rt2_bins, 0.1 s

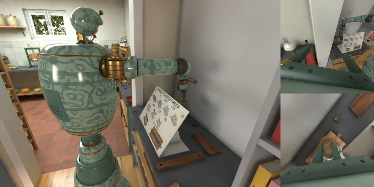R 556 -431 175, 1 -16 -99, -98 -21 2, 25. L 465 301 501, 40 -80 -45, -91 -40 -10, 110. Base. Camera -392 -657 593, 77 51 -38, 55 -83 -1

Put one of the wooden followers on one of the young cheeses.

0 127 141 122 129 127 133 211 128 128 128 128 128 128 0 128 128 128
